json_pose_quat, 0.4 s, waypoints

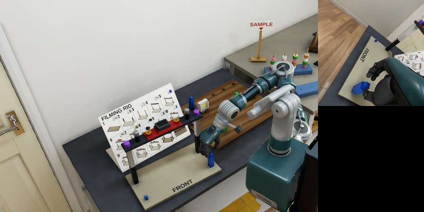R 375 -25 874, 0 2 -100, 36 93 2, 29, tips 15 24 124, 24 69 126, 7 69 126, -10 40 62, -21 39 56. Base. Camera -286 852 2085, 57 -52 -64, -73 -67 -11
{"arm": {"position": [0.375, -0.025, 0.874], "rotation": [0.002, -0.184, -0.983, -0.009], "gripper": 0.029, "thumb": [0.015, 0.024, 0.124], "index": [0.024, 0.069, 0.126], "middle": [0.007, 0.069, 0.126], "ring": [-0.010, 0.040, 0.062], "little": [-0.021, 0.039, 0.056]}, "base": [0.000, 0.000, 0.000]}

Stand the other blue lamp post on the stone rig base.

{"arm": {"position": [0.380, -0.052, 0.899], "rotation": [-0.007, -0.276, -0.961, -0.009], "gripper": 0.035, "thumb": [0.015, 0.022, 0.124], "index": [0.024, 0.071, 0.126], "middle": [0.007, 0.071, 0.126], "ring": [-0.010, 0.040, 0.065], "little": [-0.021, 0.039, 0.058]}}
